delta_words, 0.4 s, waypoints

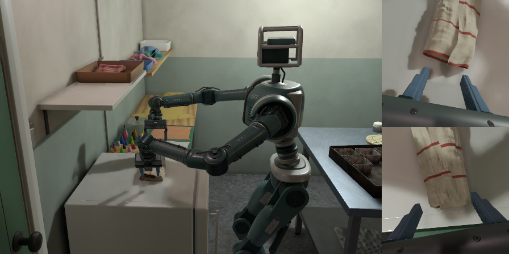R -179 684 1781, 1 94 -33, -100 0 -4, 86. L -178 713 1486, -1 87 50, 100 0 3, 56. Base. Camera 773, 0 32 95, 100 0 0

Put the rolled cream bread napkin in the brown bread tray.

R right 2 up 2 near 36 tipaway 7 open 8 L right 0 B500500500
